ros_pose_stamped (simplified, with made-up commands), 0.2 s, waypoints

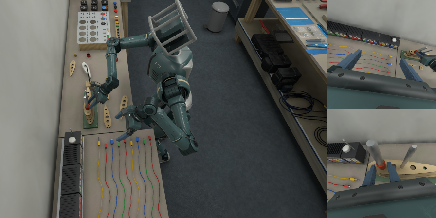R 528 110 163, 71 20 -67, 27 -96 0, 32. L 361 439 407, 67 0 -74, 0 -100 0, 110. Base. Camera 346 1002 1357, -18 -55 -81, -98 16 11
right_pose: {position: {x: 0.5278, y: 0.1097, z: 0.1630}, orientation: {x: -0.907, y: -0.123, z: -0.400, w: 0.056}}
right_gripper: {position: 0.0322}
left_pose: {position: {x: 0.3611, y: 0.4394, z: 0.4070}, orientation: {x: -0.933, y: 0.000, z: -0.361, w: 0.001}}
left_gripper: {position: 0.1100}
base: {forward: 0.0000, left: 0.0000, turn_left: 0.000}

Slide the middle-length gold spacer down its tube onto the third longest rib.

right_pose: {position: {x: 0.4844, y: 0.0370, z: 0.1531}, orientation: {x: -0.908, y: -0.126, z: -0.396, w: 0.055}}
left_pose: {position: {x: 0.3606, y: 0.4391, z: 0.4064}, orientation: {x: -0.933, y: 0.000, z: -0.361, w: 0.001}}
base: {forward: -0.0001, left: 0.0001, turn_left: 0.000}
